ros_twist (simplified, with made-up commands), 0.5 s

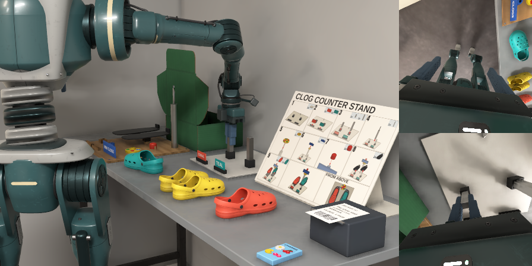R 434 -534 869, 1 1 -100, -89 -46 -1, 15. L 271 51 1077, 0 0 -100, 0 -100 0, 110. Base. Camera -1431 -455 1294, 98 1 -21, 1 -100 -1

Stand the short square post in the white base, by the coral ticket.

right_twist: {linear: {x: -0.001, y: -0.001, z: -0.048}, angular: {x: 0.00, y: 0.00, z: 0.00}}
right_gripper: {position: 0.000}
left_twist: {linear: {x: 0.000, y: 0.000, z: 0.000}, angular: {x: 0.00, y: 0.00, z: 0.00}}
left_gripper: {position: 0.110}
cmd_vel: {linear: {x: 0.000, y: 0.000}, angular: {z: 0.000}}
